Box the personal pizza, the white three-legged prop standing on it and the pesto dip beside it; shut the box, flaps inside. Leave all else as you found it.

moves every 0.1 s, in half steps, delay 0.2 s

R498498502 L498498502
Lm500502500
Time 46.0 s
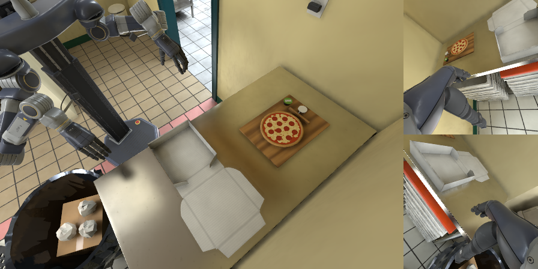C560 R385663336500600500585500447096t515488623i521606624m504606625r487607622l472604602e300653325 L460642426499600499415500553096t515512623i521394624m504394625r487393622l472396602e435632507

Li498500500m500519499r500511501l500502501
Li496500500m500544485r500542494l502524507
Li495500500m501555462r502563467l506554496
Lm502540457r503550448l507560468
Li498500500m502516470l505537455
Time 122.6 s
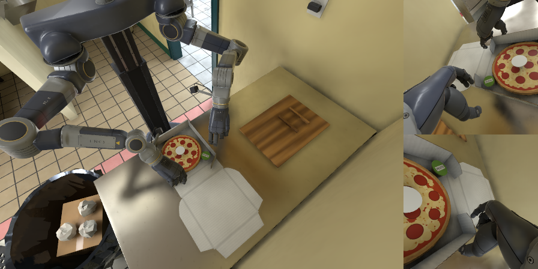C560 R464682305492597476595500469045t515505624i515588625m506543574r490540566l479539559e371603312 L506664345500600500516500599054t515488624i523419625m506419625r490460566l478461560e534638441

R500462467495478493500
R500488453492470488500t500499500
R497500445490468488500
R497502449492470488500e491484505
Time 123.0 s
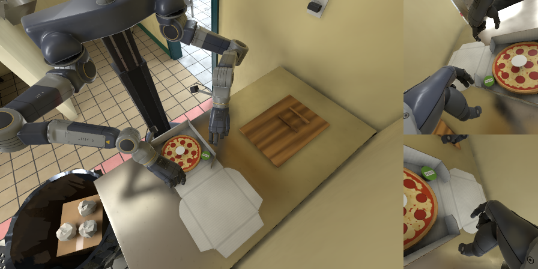C560 R464672300498596473598496478044t515506624i515588625m506543574r490540566l479539559e367595314 L507664346500600500516500599054t515488624i523419625m506419625r490460566l478461560e534638441

R499502457494474489500e500488502
R501500460492478490500e486524500
R501502460492478490500e464586500
R499502457493474491500e461632505
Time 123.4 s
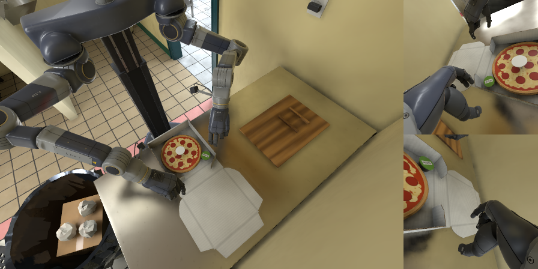C560 R465673290511594469599488498045t515505624i515588625m506543574r490540566l479539559e364592315 L506664345500600500516500599054t515488624i523419625m506419625r490460566l478461560e534638441

R498504453492472488500e475638514
R499504449490470488500e501620516
R500502453492472490500e520586512
R502502478495482495500e517542505
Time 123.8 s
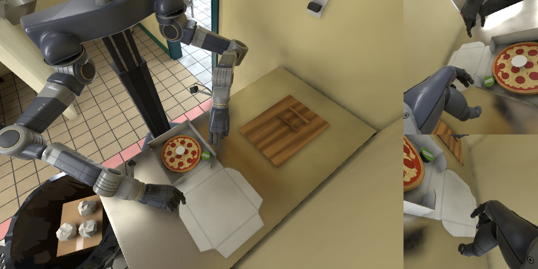C560 R466673278526591467596479520045t515505624i515588625m506543574r490540566l479539559e357616316 L506664345500600500516500599054t515488624i523419625m506419625r490460566l478461560e534638441

R501500496496494497500e508514501
hold
hold
hold
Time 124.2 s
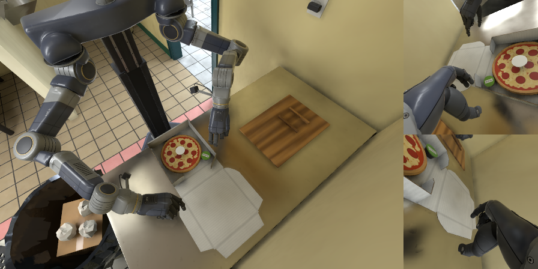C560 R466674273533588467592476530045t515505624i515588625m506543574r490540566l479539559e359628318 L507664345500600500516500599054t515488624i523419625m506419625r490460566l478461560e534638441

Rt500497501i500504501
Rt500492501i500510501
Rt500487499i500513499
Rt500487498i500511497
Rt500491498i500506498
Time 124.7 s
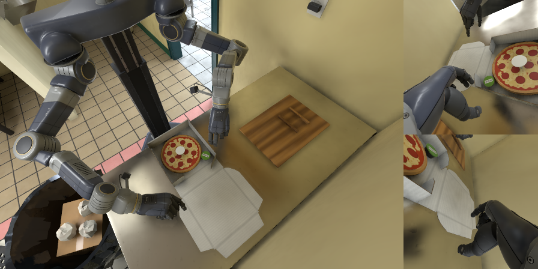C560 R466674273533588467592476530052t515501625i515594626m506543574r490540566l479539559e359628318 L506664345500600500516500599054t515488624i523419625m506419625r490460566l478461560e534638441

Rt500495499
hold
hold
hold
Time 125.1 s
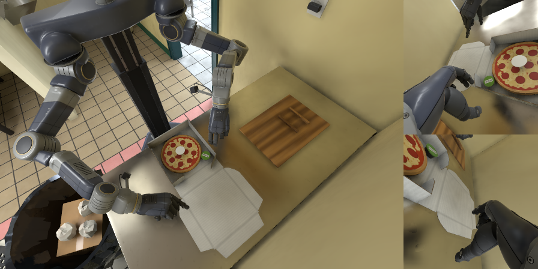C560 R466674273533588467592476530068t515489623i515602625m506543574r490540566l479539559e359628318 L506664345500600500516500599054t515488624i523419625m506419625r490460566l478461560e534638441

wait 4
R507504497501498496500t500505501i500498500 L461502481500512500500t500498500i500502500m500502500
R512510492502496490500t500515502i500490501 L424504458500526500500t500489500i500510500m500510500
R512516490502496488500t500516499i500488500 L412506448500530500500t500488500i500512500m500512500e487488423
R512516490502496488500t500513495i500491499 L412506448500528500500t500489500i500512500m500512500
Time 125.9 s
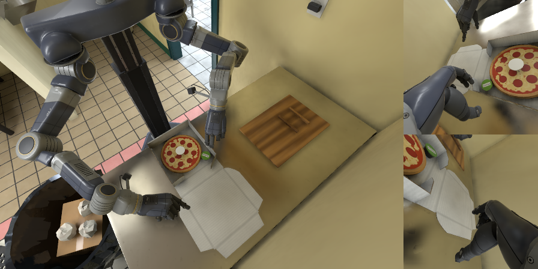C560 R467674272536588468591474531066t515491624i515600625m506543574r490540566l479539559e360629318 L501665342500600500522500597052t515487624i523420625m506420625r490460566l478461560e533638438

R514514490502494490500t500510489i500491489 L409506450500528500500t500492500i500505500m500506500
R514512490502496490500t501511484i501488482 L411504452498530500500t500498500i500504500m500504500
R514512492502496488500t500505491i501490485 L413504452498530500500t500497500e464488425
R512514492502496488500t500504493i500497492 L413504452500528502500m500503499l501500499e460484426
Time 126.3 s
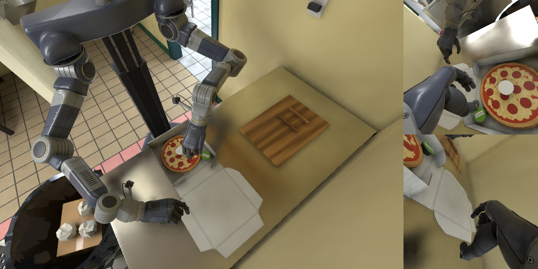C560 R471678269544585471588466534038t516510617i515584619m506543574r490540566l479539559e365636320 L481666330501600501544499590026t515473624i524433625m506433626r490460566l478461560e529636421

R512516492502496490500t499502498i499500501 L413504452500528502500m500501500l501500500e452486427
R512516492502496490500t500506497i500497500m500500498r500500498l500500499 L417506453498528500500e447490432
R511516494502496490500t500500501i501498499m500501500r500500501l500499500 L432514462498524500500e450496447
R509518497501498494500t500503500i501495497m500500499r500500499l500500499 L451522475498516500500
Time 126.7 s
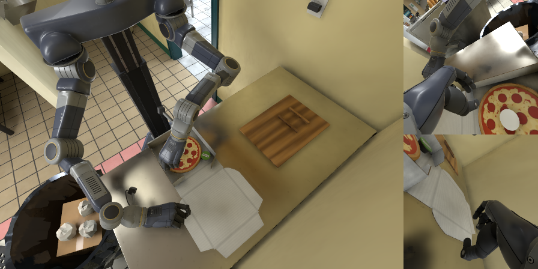C560 R474681267552581474583458536029t516516608i516578609m506543574r490540566l479539559e371641321 L461668318500600501563499578022t515472624i523435625m506435625r490460566l479461560e520633404

R506520501t500498500i500502500m500500501r500500501l500500501 L475532490498508502500
R505522505t500499499i499503500 L496542499
R503524507 L501546504
R501522504i500501500 L501542504
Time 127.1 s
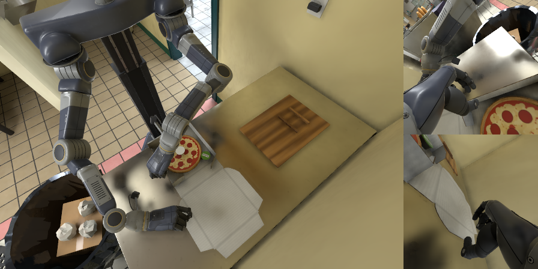C560 R475686266555580475581455537027t516518607i516576607m506543574r490540566l478539559e376644322 L452674313500600500571500571022t515472624i523435625m506435626r490460566l479461560e511633395

R500514502 L500524502
L500506502
R499500504
hold
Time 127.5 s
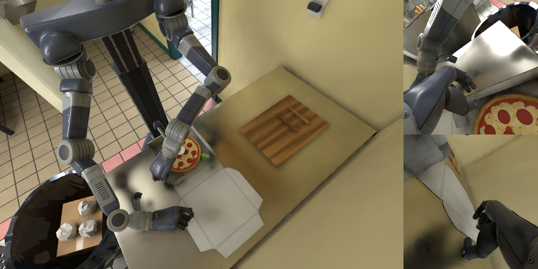C560 R476690266555579475581455537029t516517607i516578608m506543574r490540566l478539560e378646323 L453681313500600500571500571022t515472624i523435625m506435626r490460566l479461560e510638397

hold
Rt501499500
L501498504
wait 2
R499500504500500498500t501499500 L501498504
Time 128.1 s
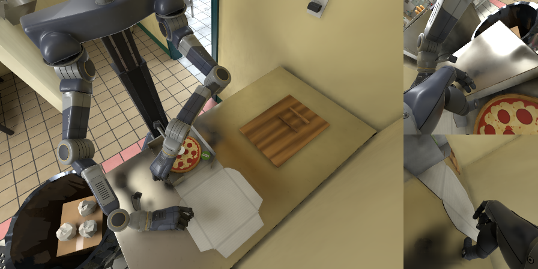C560 R476690266555580475582455537028t516517607i516578608m506543574r490540566l478539560e378646323 L453681313500600500571500571022t515472624i523435625m506435626r490460566l479461560e510638397

hold
hold
Lt500496500i500505500m500505500
hold
Rt502499500 Lt500496500i500505500m500506500
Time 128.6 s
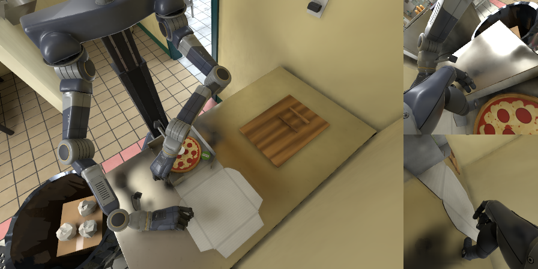C560 R476690266555579475581455537029t515517607i516578608m506543574r490540566l478539560e378646323 L453681313500600500571500571021t515471624i524435625m506435626r490460566l479461560e511638397

Lt500496500i500505500m500506500
Lt500496500i500505500m501506500
Lt500496500i500505500m501503499
Lt500496500i500505500m500500499
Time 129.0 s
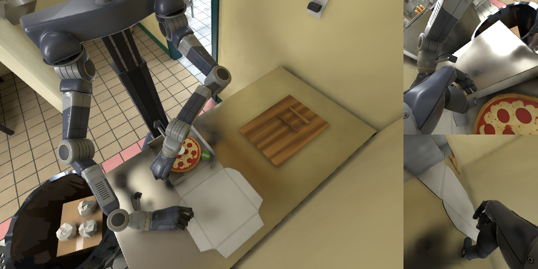C560 R476690266555579475581455537029t516517607i516578608m506543574r490540566l478539560e378646323 L453681313500600500571500571010t515467624i524441625m506442626r490460566l479461560e511638397

Lt500496500i500505500
Lt500496500
Lt500496500i500501499
L501494504t500498499i499504499m500502499
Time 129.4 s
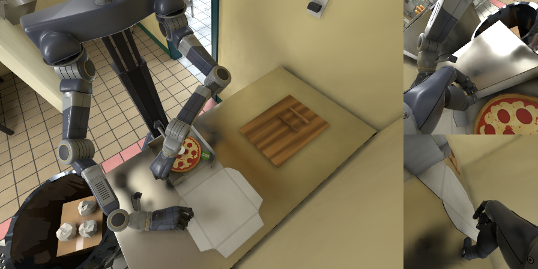C560 R476690266555579475581455537029t516517607i516578608m506543574r490540566l478539560e378646323 L453681313500600500571500571002t515462624i524446626m506443626r490460566l479461560e510638397

L503486505t501492497i498507498m500505498r500500498l500500498
Rt502498500 L505478505500500500500t501486494i497510496m500508496r500500497
R503500505 L505474505t502484494i497510496r500500497l500500497
R509500508 L505478505t502484494i498510496r500500497e507486497
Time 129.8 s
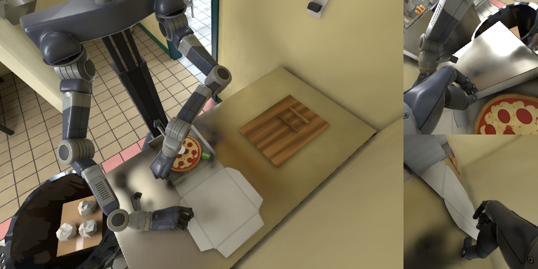C560 R476690266555579475581455537029t516517607i516578608m506543574r490540566l478539560e378646323 L453680314500600500571500571000t515460624i524448626m506444625r490460565l479461559e511638397

R516500515 Lm499506498r500500497l501499498e505488497
R523500520 Lr500500497l501499498
R526500523t501500499 Lr500500497l501499498
R526500523e511500498 Ll500500498
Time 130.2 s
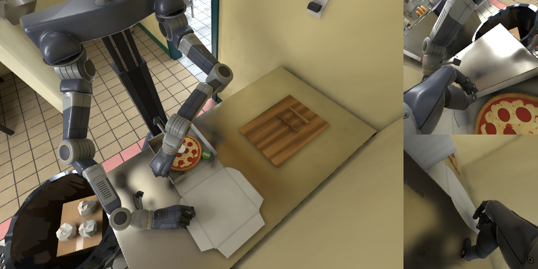C560 R478690267555580475581455537030t516515607i516578608m506543574r490540566l478539560e378646323 L454676314500600500571500571000t515459624i524449626m507445625r490460561l479460556e512635397

R525500521t501501499 Lr500499497l500500498
R518500515 L499502504
R508500510 L496512501l500499498
R503500507 L496520499
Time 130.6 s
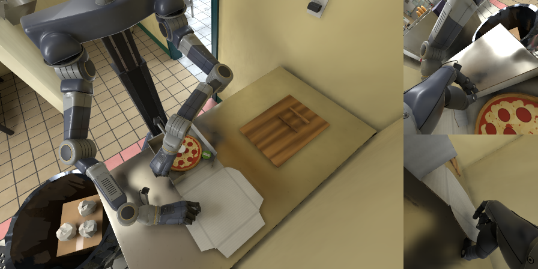C560 R483690271555580475581455537029t516516607i516578608m506543574r490540566l478539560e379646323 L454677314500600500571500571000t515459624i525449626m506445625r490459558l479459553e512635397

L496520499r499499499
L496514501
L498506502
Lt503484493r500498499
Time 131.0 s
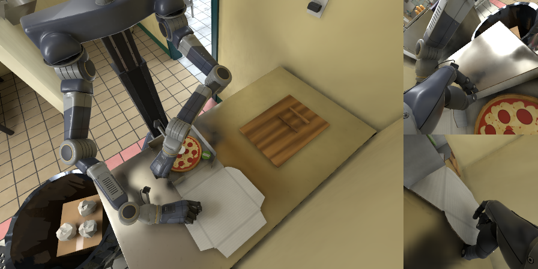C560 R483690271555580475581455537029t516517607i516578608m506543574r490540566l478539560e380647323 L453681313500600500571500571000t515459624i524449626m506445625r490458556l478459551e511637397

hold
Rt501499500
Lt501491497i498505498m500503498r500501500
Lt500500501i500499500m500500501
Lt500501500i500498500m500498500
Lt500502500i500497500m500497500
Lt500503500i500496500m500496500
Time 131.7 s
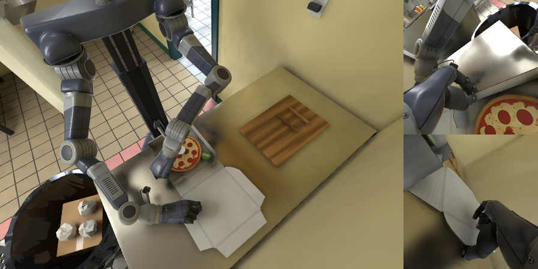C560 R484690271555580475581455537029t516516607i516578608m506543574r490540566l478539560e380647323 L453681313500600500571500571000t515460624i524448626m507445625r490458556l478459551e511638397

Lt500508500i500490500m500492500r500501502l500501501
Lt500510500i500487500m500491500r500501504l501503503
Li500491500m500494500l500502505
Lr500501506l500500504
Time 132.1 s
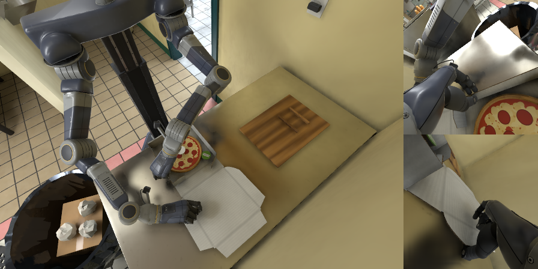C560 R484690271555580475581455537029t516516607i516578608m506543574r490540566l478539560e380647323 L453681313500600500571500571005t515463624i524445626m506441625r490458556l478459551e511638397

Rt501500499 Ll500500503
Lr500500504
Lr500500502l501500502
Lr500500502
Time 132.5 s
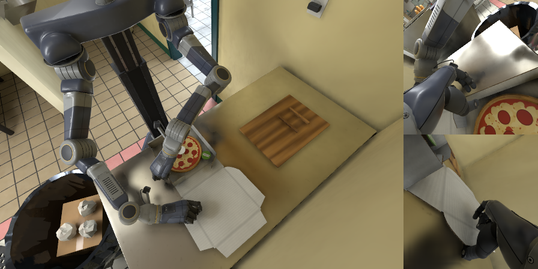C560 R484690271555580475581455537029t516516607i516578608m506543574r490540566l478539560e380647323 L453681313500600500571500571023t515472624i524434626m506434625r490460562l478461556e511638397

Ll500500502
R501498504 L502486502l500500501
R501496504 L501464504
R501494504 L503448505
R501492504t501500500 L508440503
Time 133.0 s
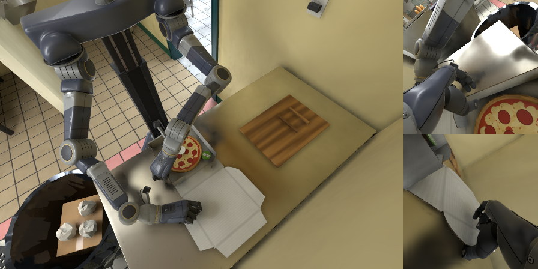C560 R483690271555580475581455537029t516517607i516578608m506543574r490540566l478539560e380647323 L453680313500600500571500571023t515472624i524434626m506434625r490460566l478461559e511637397

R501492504 L527448507497496495500e520470503
R499492504 L555460512490492488500e535476520
R501490504 L575472513486490485500i499500500e541486533
R501490504 L583478514484490485500e540492539
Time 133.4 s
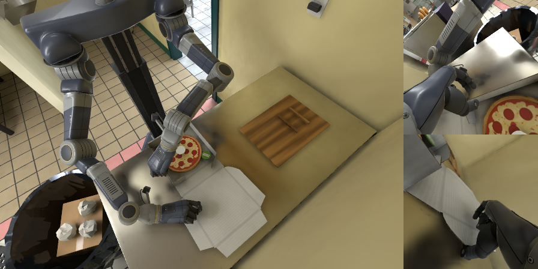C560 R484690271556579475581454537029t517516607i516578608m506543574r490540566l478539560e379647323 L456669314502600499570500572023t515472624i524434626m506434625r490460566l479461559e514632397

R501492504 L565482511488492488500
Rt499500500 L529490507
hold
hold
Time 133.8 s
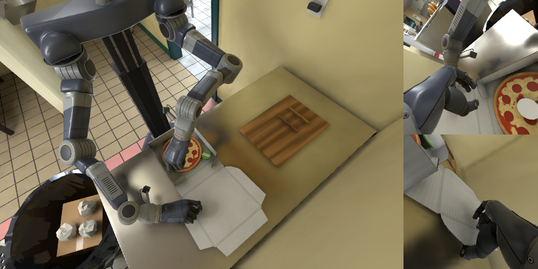C560 R484688271556579475581454537029t517516607i516578608m506543574r490540566l478539560e379646323 L471664315512599489565500576023t515472624i523434626m506434625r490460566l479461559e522629405

Rt499500499 L500500502
hold
R499496504
hold
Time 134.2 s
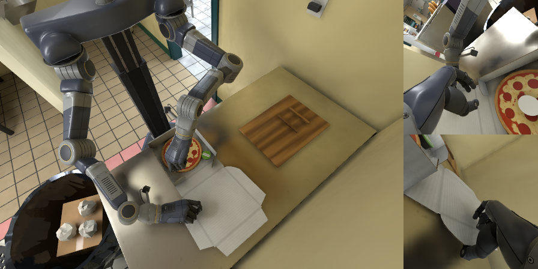C560 R484688271556579475581454537029t517516607i516578608m506543574r490540566l478539560e379646323 L473663316513598489564500577023t515472624i523434626m506434625r490460566l479461559e522629405

hold
hold
Lt500505501i500494501m499503498
Lt500516502i498481502m499515486
Lt500529501i495470501m499523467
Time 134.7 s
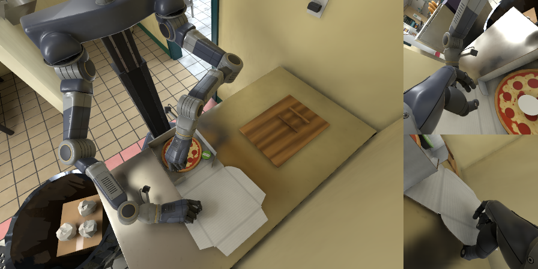C560 R484688272556579475581454536029t516516607i516578608m506543574r490540566l478539560e379646323 L473664316513599489564500577023t515472624i523434626m506434625r490460566l479461559e522629405

Rt499500500 Lt501530498i496469497m500516462
Lt501524497i494480496m501505468
hold
Lm501500492
